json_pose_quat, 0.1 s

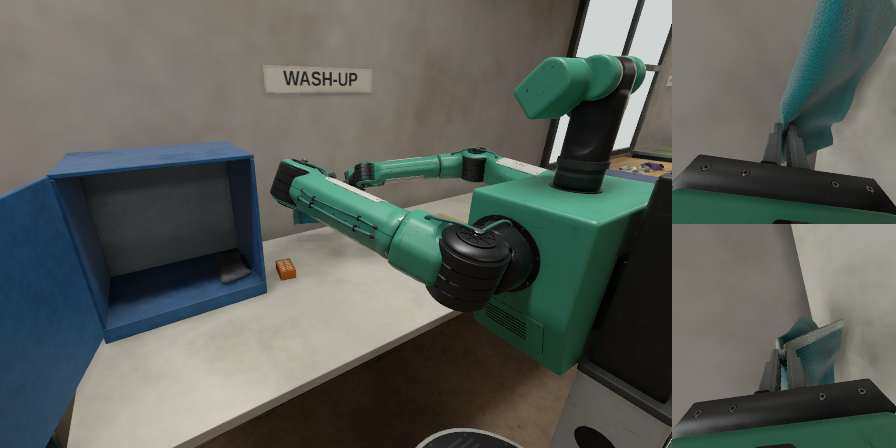R 869 -23 226, 83 -16 -53, -53 8 -85, 9. L 930 145 225, 83 -17 -53, -53 8 -85, 7. Base. Camera -207 656 607, 80 -47 -38, -50 -86 0
{"right": {"position": [0.869, -0.023, 0.226], "rotation": [0.303, -0.565, 0.669, -0.376], "gripper": 0.009}, "left": {"position": [0.930, 0.145, 0.225], "rotation": [0.301, -0.561, 0.672, -0.379], "gripper": 0.007}, "base": [0.000, 0.000, 0.000]}

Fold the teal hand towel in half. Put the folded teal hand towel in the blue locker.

{"right": {"position": [0.869, -0.024, 0.225], "rotation": [0.304, -0.564, 0.669, -0.377], "gripper": 0.004}, "left": {"rotation": [0.304, -0.559, 0.670, -0.382], "gripper": 0.004}}
